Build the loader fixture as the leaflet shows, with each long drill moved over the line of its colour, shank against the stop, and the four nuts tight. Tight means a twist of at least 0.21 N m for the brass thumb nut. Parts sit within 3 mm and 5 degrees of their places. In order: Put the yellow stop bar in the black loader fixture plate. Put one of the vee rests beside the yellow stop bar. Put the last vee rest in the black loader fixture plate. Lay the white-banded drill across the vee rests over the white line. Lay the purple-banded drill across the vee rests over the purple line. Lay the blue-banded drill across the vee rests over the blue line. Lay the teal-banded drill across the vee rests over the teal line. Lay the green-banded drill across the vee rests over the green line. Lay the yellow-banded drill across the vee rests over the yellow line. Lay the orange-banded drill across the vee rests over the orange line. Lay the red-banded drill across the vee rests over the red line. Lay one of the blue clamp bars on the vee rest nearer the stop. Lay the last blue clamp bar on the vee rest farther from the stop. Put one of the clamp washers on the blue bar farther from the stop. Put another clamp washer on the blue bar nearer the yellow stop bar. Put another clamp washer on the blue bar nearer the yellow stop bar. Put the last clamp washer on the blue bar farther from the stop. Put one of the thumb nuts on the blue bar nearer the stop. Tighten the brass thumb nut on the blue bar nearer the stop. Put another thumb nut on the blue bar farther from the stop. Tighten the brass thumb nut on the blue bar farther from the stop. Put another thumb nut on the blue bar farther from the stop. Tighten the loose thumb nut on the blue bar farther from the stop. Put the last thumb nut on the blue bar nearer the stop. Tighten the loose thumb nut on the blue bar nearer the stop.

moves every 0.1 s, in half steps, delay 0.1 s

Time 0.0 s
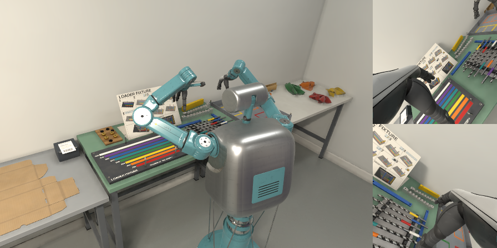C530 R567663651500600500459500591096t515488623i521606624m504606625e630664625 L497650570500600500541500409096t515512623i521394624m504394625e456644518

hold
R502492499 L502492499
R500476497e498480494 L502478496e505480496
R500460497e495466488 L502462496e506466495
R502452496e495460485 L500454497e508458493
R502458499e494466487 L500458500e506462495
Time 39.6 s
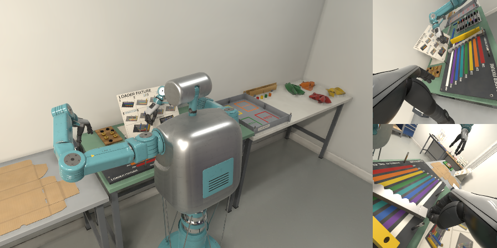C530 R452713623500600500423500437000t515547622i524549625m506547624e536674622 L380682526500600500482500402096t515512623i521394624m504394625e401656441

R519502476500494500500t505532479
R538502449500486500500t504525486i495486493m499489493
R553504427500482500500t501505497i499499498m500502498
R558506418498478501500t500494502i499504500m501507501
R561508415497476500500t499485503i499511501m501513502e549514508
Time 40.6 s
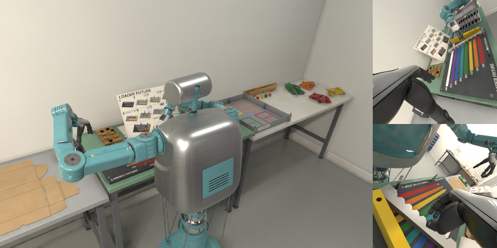C530 R472719595500600501441500419018t515530624i524563625m507564625e553682624 L380682526500600500482500402096t515512623i521394624m504394625e401656441

R502518499
Rm500505500
hold
hold
hold
R498520501505500496500
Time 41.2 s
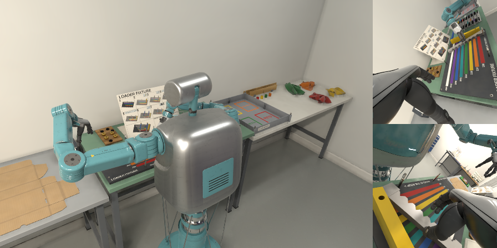C530 R472723594500600499441499419045t515517624i524577625m507577625e554684624 L380682526500600500482500402096t515512623i521394624m504394625e401656441

R498538501510498494500
R499540498
R499530498
R500516500
hold
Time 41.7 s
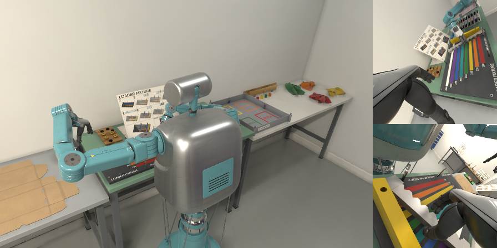C530 R472730595503600504442505419045t515517624i524577625m507577625e553686623 L380682526500600500482500402096t515512623i521394624m504394625e401656441

hold
Rt500503500i500498500m500497500
Rt500505500i500495500m500495500
hold
Rt500504500i500496500m500495500
Rt500504500i500496500m500495500
Ri500496500m500495500
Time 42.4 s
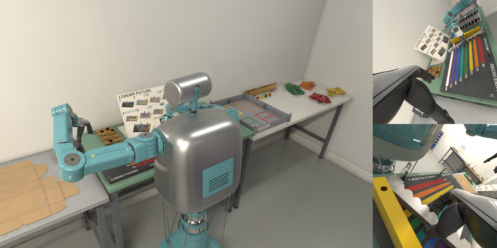C530 R472731595502600504442505419035t515522624i524572625m507571625e553687623 L380682526500600500482500402096t515512623i521394624m504394625e401656441

Rt500504500i500496500m500495500
Rt500504500i500496500m499500500
Rt500499500i500496500m500501500
Ri500496500
Rt500504499i499499500m500497499
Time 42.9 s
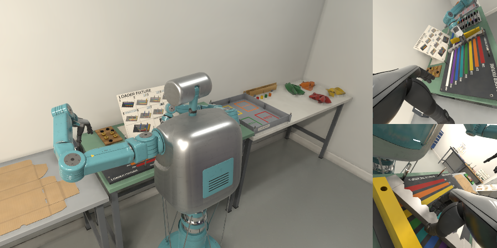C530 R472730595502600504442505419029t515524624i524566625m506569626e553687623 L380682526500600500482500402096t515512623i521394624m504394625e401656441

Rt501512498i499496499m500493498
hold
Rt501512497i499495498
R495498504t501512497m500494498
R490494506i499495498
R481492514
R473492518t501513497i499494499m500493498
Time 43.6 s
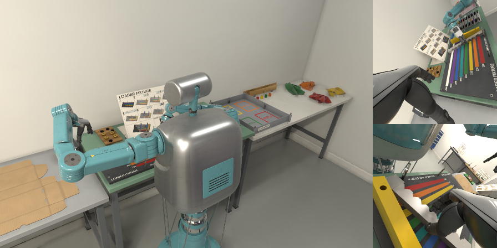C530 R472730595503600504442505419025t515526624i524566625m506567625e552687623 L380682526500600500482500402096t515512623i521394624m504394625e401656441

R468494512500506500500t501515496i499493498m500492497
R462494499500516500500t501517495i499492498m499490496
R459492483500524500500
R457494471500528500500e475494495
R459498464501528502500
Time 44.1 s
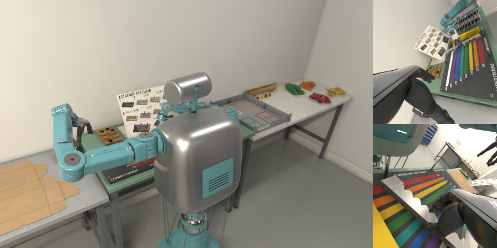C530 R463729596503600503434505425024t515527624i524565625m506567625e545686621 L380682526500600500482500402096t515512623i521394624m504394625e401656441

R460500466501530502500
R467508471500526500500t502512497i499496499m501496499
R476514478500516500500t502513497
R490516488499508498500t503514496i499499500m500497499
hold
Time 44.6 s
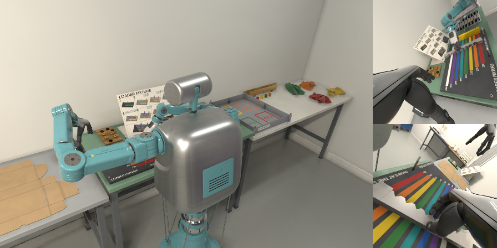C530 R454728589503600503419504442014t513530623i523558623m506561623e539685620 L381682526500600500482500402096t515512623i521394624m504394625e401656441

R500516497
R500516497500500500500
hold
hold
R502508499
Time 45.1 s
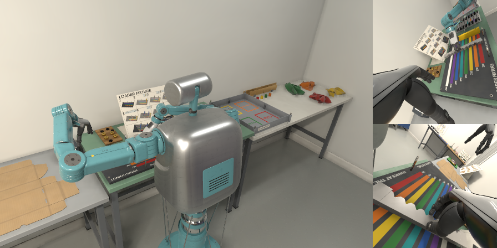C530 R453728589503600503418504443014t513530623i523558623m506560623e539685620 L381682526500600500482500402096t515512623i521394624m504394625e401656441

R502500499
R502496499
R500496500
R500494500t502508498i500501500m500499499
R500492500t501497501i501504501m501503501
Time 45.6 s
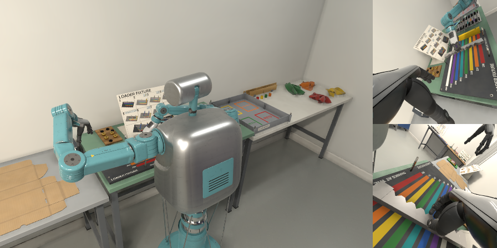C530 R453727589504600503418504443005t516539621i523559623m506560623e539685620 L380682526500600500482500402096t515512623i521394624m504394625e401656441

R502492499t499480504i501514502m501514503
R500492500t499477503i501516501m501516502
R501496502i500512501m500512501
hold
hold
